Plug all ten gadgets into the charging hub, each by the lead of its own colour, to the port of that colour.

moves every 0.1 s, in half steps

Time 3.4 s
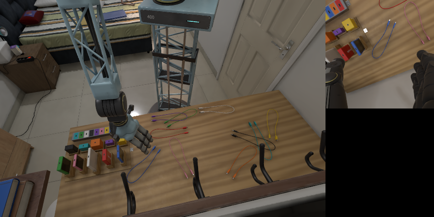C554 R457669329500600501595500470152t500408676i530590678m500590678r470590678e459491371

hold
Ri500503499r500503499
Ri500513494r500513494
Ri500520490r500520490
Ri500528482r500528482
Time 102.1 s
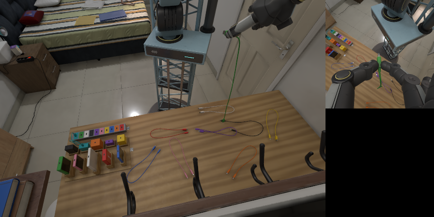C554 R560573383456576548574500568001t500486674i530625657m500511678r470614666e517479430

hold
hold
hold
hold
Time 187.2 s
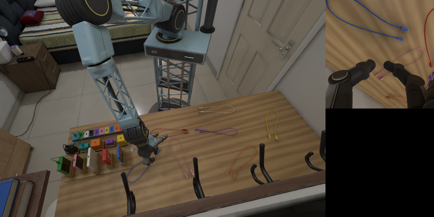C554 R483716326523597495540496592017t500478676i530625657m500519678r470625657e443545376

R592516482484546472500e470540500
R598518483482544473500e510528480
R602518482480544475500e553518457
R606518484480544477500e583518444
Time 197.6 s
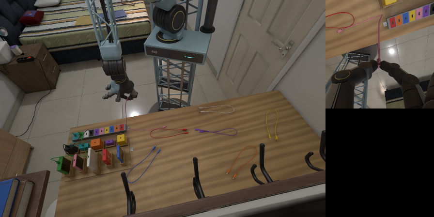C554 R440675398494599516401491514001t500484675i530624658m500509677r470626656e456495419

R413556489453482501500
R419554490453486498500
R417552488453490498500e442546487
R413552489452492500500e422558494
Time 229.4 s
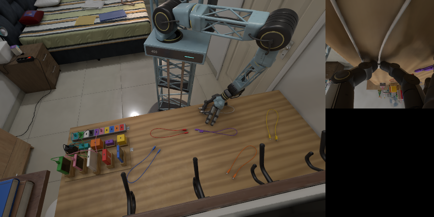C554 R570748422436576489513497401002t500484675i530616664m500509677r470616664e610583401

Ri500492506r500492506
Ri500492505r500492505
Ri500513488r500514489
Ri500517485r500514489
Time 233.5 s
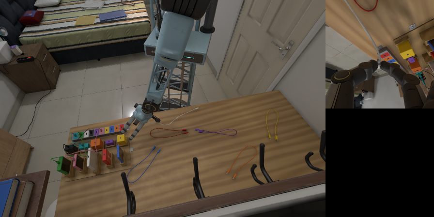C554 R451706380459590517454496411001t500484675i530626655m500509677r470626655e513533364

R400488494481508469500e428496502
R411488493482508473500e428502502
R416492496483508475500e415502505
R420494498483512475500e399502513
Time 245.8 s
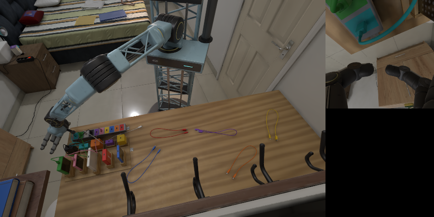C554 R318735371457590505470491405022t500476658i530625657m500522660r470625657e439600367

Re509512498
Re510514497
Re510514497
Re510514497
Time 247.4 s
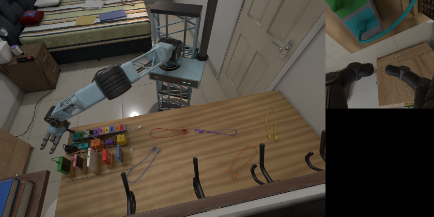C554 R318735371457590505470491405022t500476658i530625657m500522660r470625657e447612366

hold
Re500506500
hold
R500502500
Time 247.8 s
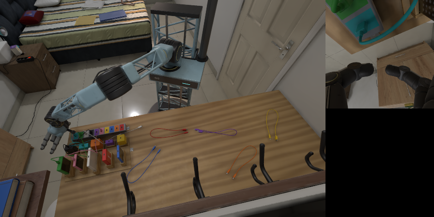C554 R318735371457590505470491405022t500476658i530625657m500522660r470625657e447613366

hold
hold
R497492500496508501500
R496484501487518503500
R495476504479526506500
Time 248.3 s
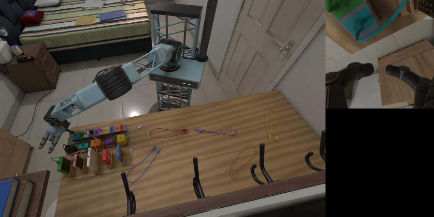C554 R318734371456590504464487408022t500476658i530625657m500522660r470625657e448612367

R494472505473532508500
R494470505469538512500
R494470505467542516500
R494470505469544519500e512464509
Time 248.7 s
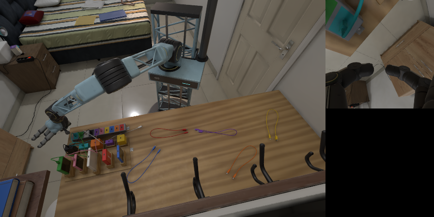C554 R316727372449586497443464426022t500476658i530625657m500522660r470625657e449605369

R495472504472546522500
R494474502476546521500
R496476501482544519500
R496480501489536511500
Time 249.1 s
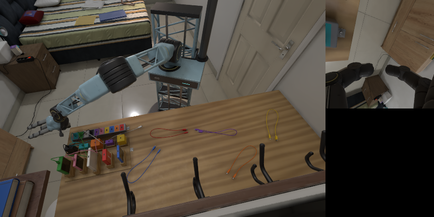C554 R314721373436577502430443458022t500476658i530625657m500522660r470625657e455604365

R496486501494530505500e552584447
R494486502498526501500e549598449
R495486496500524500500
R496486501499522498500
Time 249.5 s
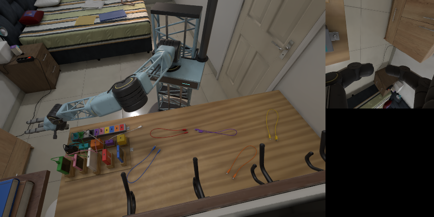C554 R313717373436576512424440475022t500476658i530625657m500522660r470625657e465622356

R497492502499516498500
R498496501502510499500
R499498498502506499500
R499498498500504500500
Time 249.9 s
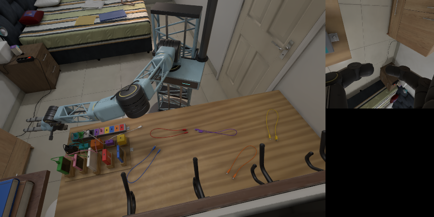C554 R313716373439577518421441482022t500476658i530625657m500522660r470625657e466629354

R497496502500506500500e502522496
R495498516500508497500e501560492
R491500525500510497500e504600489
R492498519500510500500
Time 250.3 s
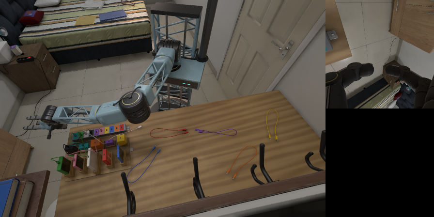C554 R312715376441578522419442487022t500476658i530625657m500522660r470625657e466641353

R499496498
R507494482499500498500
R507500477
Re508636507
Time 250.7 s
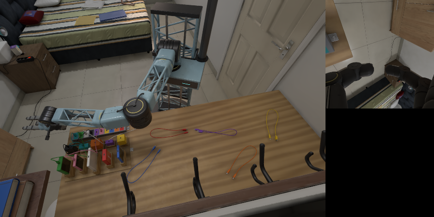C554 R312714374442578522419443489022t500476658i530625657m500522660r470625657e468650352

hold
R500504497500498500500
R500500500
hold
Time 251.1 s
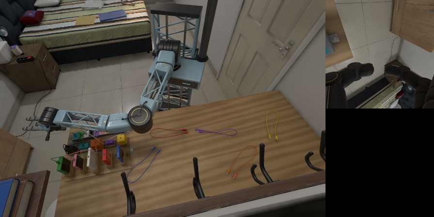C554 R312715373442578522419443489022t500476658i530625657m500522660r470625657e468665353

hold
hold
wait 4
R500498500
R500492500
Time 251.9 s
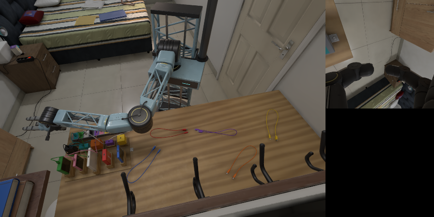C554 R312715373442578522419443489022t500476658i530625657m500522660r470625657e468664353

R500482500e500484500
R500472500e500472500
R500462500e500464500
R501456502e500458500
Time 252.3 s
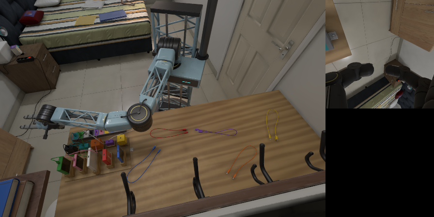C554 R312709373442578522419443489022t500476658i530625657m500522660r470625657e468659353

R500450500e500454500
R500452500e500454500
R500456500e500456500
R500456500e500456500
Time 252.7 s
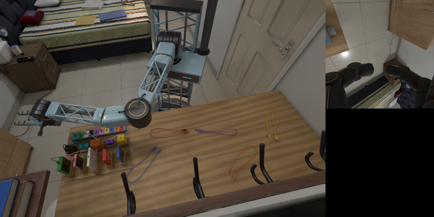C554 R312699373442578522419443489022t500476658i530625657m500522660r470625657e468649353

R500456500e500456500
R500458500e500458500
R500460500e500460500
R500458500e500460500
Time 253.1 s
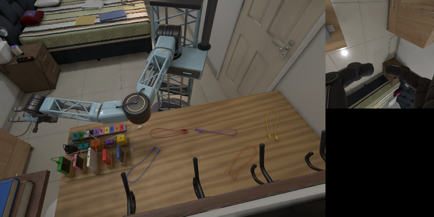C554 R312689373442578522419443489022t500476658i530625657m500522660r470625657e468640353

R500460500e500460500
R500460500e500460500
R500462500e500462500
R500462500e500462500
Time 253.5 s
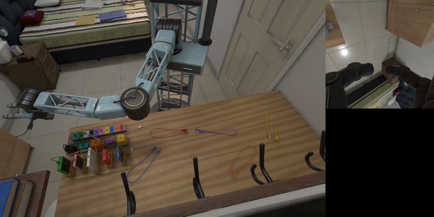C554 R312680373442578522419443489022t500476658i530625657m500522660r470625657e468631353

R501464502e500462500
R500460500e500460500
R500458500e500460500
R500460500e500462500
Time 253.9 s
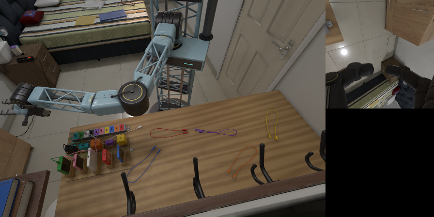C554 R312672373442578522419443489022t500476658i530625657m500522660r470625657e468623353

R500464500e500464500
R500466500e500464500
R500468500e500466500
R501472502e500470500
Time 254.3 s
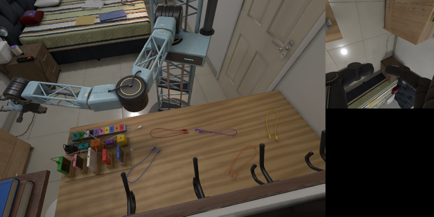C554 R312664373442578522419443489022t500476658i530625657m500522660r470625657e468615353

R501484502e501480502
R500494500
hold
hold
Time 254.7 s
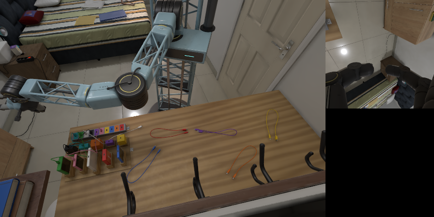C554 R312663373442578522419443489022t500476658i530625657m500522660r470625657e468612353

hold
hold
hold
Re503488498
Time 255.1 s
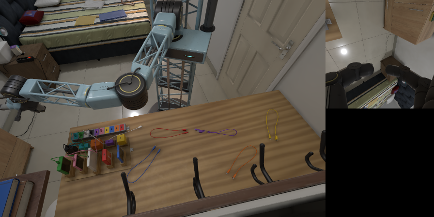C554 R312662373442578522419443489022t500476658i530625657m500522660r470625657e468612353

hold
hold
hold
hold
R514496502500494500500
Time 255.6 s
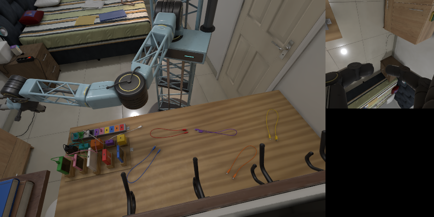C554 R313662373442578522419443488022t500476658i530625657m500522660r470625657e468611353

R528496504500488500500
R545508506500476503500e549498485
R553526510500464503500e561534488
R555536513500458503500e559562495
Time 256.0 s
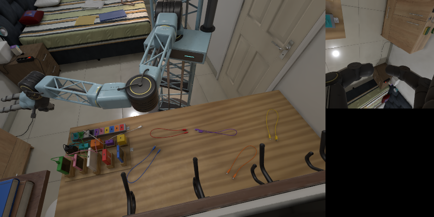C554 R322666375437577509424441471022t500476658i530625657m500522660r470625657e478612350

R551532511500456503500e549552498
R551530511498454504500e538542501
R551532511498452504500e526544505
R551532511497450502500e515550509
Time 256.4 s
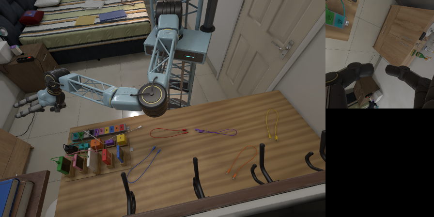C554 R334672377435575486441439448022t500476658i530625657m500522660r470625657e488624350

R553534512497446502500e501554514
R553532512497442502500e488552517
R553530512494440502500e473552521
R551532511493440501500e459542522
